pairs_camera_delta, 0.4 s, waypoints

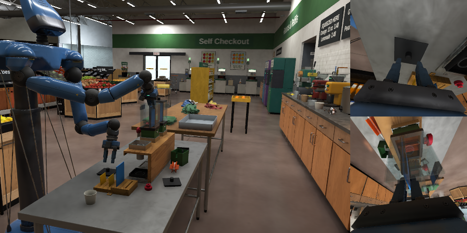R -142 -65 1655, 13 73 67, -97 -6 25, 16. L -402 270 1596, -10 98 -16, 98 7 -20, 40. Base. Camera 634, 3 -98 -18

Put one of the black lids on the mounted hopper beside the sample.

R: position x=+0 y=+0 z=+0 | L: position x=-6 y=+48 z=-7 rotation rx=-0.2 ry=+0.6 rz=-0.3 | base forward=+0 left=+0 turn_left=+0.0
